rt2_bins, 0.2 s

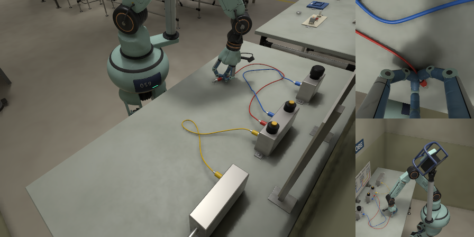R 276 299 863, -7 -17 -98, 47 -88 12, 0, tips 0 0 130, 10 8 130, -8 5 130. Camera 941 -205 1430, -66 26 -71, 42 90 -6

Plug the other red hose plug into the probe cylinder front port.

0 128 128 134 128 128 128 224 128 128 127 128 128 128 129 127 128
